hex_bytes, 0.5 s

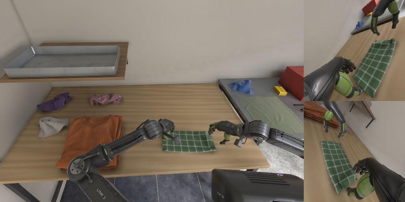R 344 684 520, -11 99 13, -61 -17 77, 54, tips 15 12 124, 21 81 125, 4 82 125, -13 82 122, -28 84 109. L 95 683 531, 9 98 15, -53 18 -83, 55, tips 15 -12 124, 21 -82 125, 4 -82 125, -12 -82 122, -28 -84 109. Base. Camera 777, 1 65 76, 100 -1 0

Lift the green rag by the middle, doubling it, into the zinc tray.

9028B281B8928924C26DC80080080080080080080080080080080080080080080082C5F48567868A3B966CF800800800800800800800800800800800800800800800800800800
